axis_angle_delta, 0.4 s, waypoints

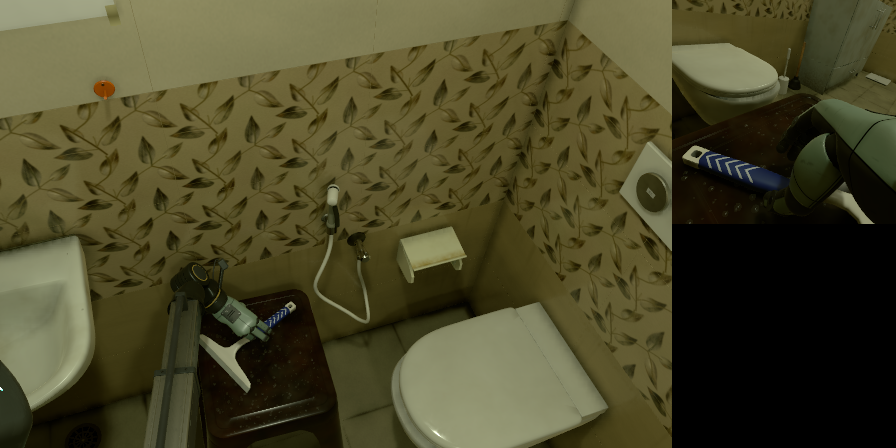R 339 661 542, 38 11 -92, 45 -89 7, 45, tips 15 17 124, 23 77 125, 6 76 125, -10 40 66. Camera 246 -145 1886, 23 61 -76, 95 -32 3

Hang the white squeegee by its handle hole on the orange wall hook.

position: 0.0 0.2 -2.7; rotation: 0.45 0.11 0.89 0.2; thumb: 0.0 0.0 -0.1; index: 0.0 0.0 0.0; middle: 0.0 0.0 0.0; ring: 0.0 0.0 0.0
